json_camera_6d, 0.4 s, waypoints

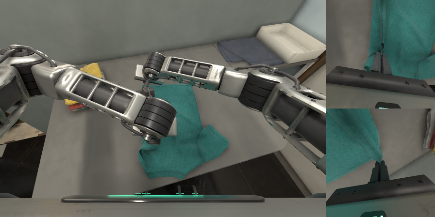R -77 -126 619, -26 4 96, -95 -17 -25, 3. L -31 74 447, -9 27 96, 100 5 8, 4. Base. Head 0 56. Camera 1279, 0 -56 -83
{"right": {"position": [-0.077, -0.126, 0.619], "rotation": [-0.150, 0.985, -0.081, -0.954, -0.166, -0.252], "gripper": 0.003}, "left": {"position": [-0.031, 0.074, 0.447], "rotation": [0.024, -0.961, 0.276, 0.996, 0.048, 0.079], "gripper": 0.004}, "base": [0.000, 0.000, 0.000], "head": [-0.001, 0.980]}

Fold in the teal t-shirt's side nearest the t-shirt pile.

{"right": {"position": [-0.060, -0.117, 0.633], "rotation": [-0.180, 0.980, -0.090, -0.932, -0.199, -0.301], "gripper": 0.001}, "left": {"position": [-0.005, 0.093, 0.473], "rotation": [0.025, -0.961, 0.276, 0.996, 0.048, 0.077], "gripper": 0.001}, "base": [0.000, 0.000, 0.000], "head": [-0.001, 0.978]}
